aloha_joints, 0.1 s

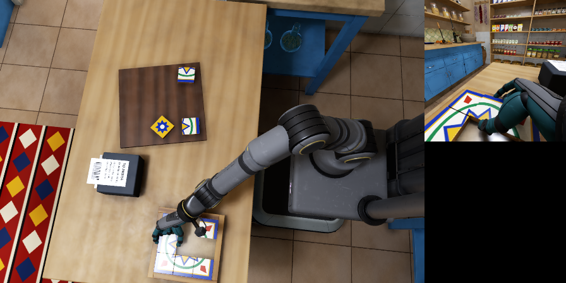R joints -11 37 17 104 -33 -15 71, 532 317 34, 1 69 -72, 100 0 1, 34, tips 13 8 104, 13 71 105, 5 38 53. Torso joints 523. Base. Camera 395 270 1032, 4 -26 -97, -99 -11 -1
[-0.200, 0.649, 0.297, 1.819, -0.572, -0.260, 1.239, 0.42, 0.013, 0.008, 0.104, 0.013, 0.071, 0.105, 0.005, 0.038, 0.053, 0.523, 0.000, 0.000, 0.000]

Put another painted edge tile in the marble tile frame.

[-0.196, 0.654, 0.301, 1.812, -0.577, -0.256, 1.240, 0.23, 0.014, 0.018, 0.104, 0.014, 0.060, 0.105, 0.005, 0.038, 0.052, 0.523, 0.000, 0.000, 0.000]
